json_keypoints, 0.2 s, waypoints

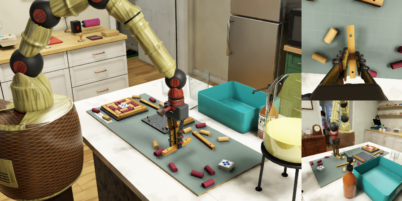R 271 -546 64, 0 0 -100, -27 -96 0, 17. Base. Camera -879 -1191 832, 76 51 -40, 54 -84 -5
{"arm": {"points": [271.6, -546.0, 184.2, 276.5, -528.0, 64.2, 266.5, -563.9, 64.2]}, "base": [0.0, 0.0, 0.000]}

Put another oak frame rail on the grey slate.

{"arm": {"points": [290.3, -522.3, 193.5, 291.8, -505.5, 73.5, 288.4, -538.7, 73.5]}, "base": [-0.1, -0.1, 0.000]}
